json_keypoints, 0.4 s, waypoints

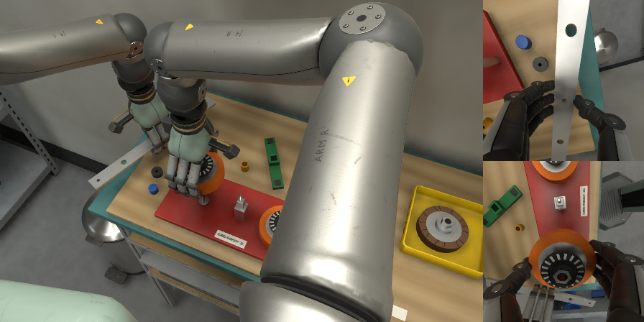R 523 -48 154, 0 0 -100, -96 29 0, 92, tips 0 -57 145, 23 47 147, 0 53 147, -23 48 146. L 652 97 71, -1 0 -100, 59 81 -1, 26, tips 0 23 145, 23 -20 147, 0 -20 146, -23 -20 146. Base. Camera 80 -229 838, 57 12 -82, 16 -99 -4
{"right": {"points": [522.3, -48.7, 274.2, 576.3, -64.4, 154.4, 469.3, -32.5, 154.0], "thumb": [0.0, -56.7, 144.9], "index": [23.0, 47.4, 146.5], "middle": [0.0, 52.8, 146.5], "ring": [-23.0, 48.1, 146.4]}, "left": {"points": [653.3, 97.2, 191.1, 665.6, 115.9, 70.9, 638.6, 78.8, 71.2], "thumb": [0.0, 23.4, 144.8], "index": [23.0, -20.1, 146.6], "middle": [0.0, -20.2, 146.0], "ring": [-23.0, -20.3, 146.0]}, "base": [0.0, 0.0, 0.000]}

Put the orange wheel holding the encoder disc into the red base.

{"right": {"points": [520.7, -44.4, 270.1, 567.8, -56.3, 150.1, 474.6, -30.2, 150.0], "thumb": [0.0, -20.7, 141.3], "index": [23.0, 26.1, 144.5], "middle": [0.0, 29.3, 145.4], "ring": [-23.0, 26.9, 144.5]}, "left": {"points": [653.2, 96.1, 191.8, 661.1, 108.8, 71.7, 642.8, 83.6, 71.9], "thumb": [0.0, -3.6, 132.8], "index": [23.0, -3.9, 140.7], "middle": [0.0, -6.1, 141.0], "ring": [-23.0, -5.4, 140.7]}, "base": [0.1, 0.1, 0.001]}
